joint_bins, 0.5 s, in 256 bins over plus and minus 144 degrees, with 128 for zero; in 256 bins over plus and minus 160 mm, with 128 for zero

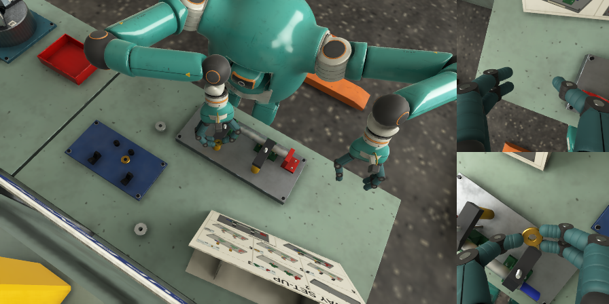R joints 115 49 -63 123 85 -88 163, 426 5 997, 31 21 -93, 46 -88 -4, 20, tips 0 -20 129, 12 16 130, -12 17 130. L joints 100 117 -56 132 -82 86 -43, 398 395 1035, 32 16 -93, 9 -99 -14, 55, tips 0 37 146, 12 -36 147, -12 -35 146. Torso joints 408. Camera 803 106 1766, -43 -7 -90, -36 93 9

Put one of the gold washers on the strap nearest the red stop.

136 106 126 104 141 120 120 10 128 128 128 128 128 128 128 128 128 128 128 128 128 128 128 128 112 128 128 128 128 128 128 128 128 128 128
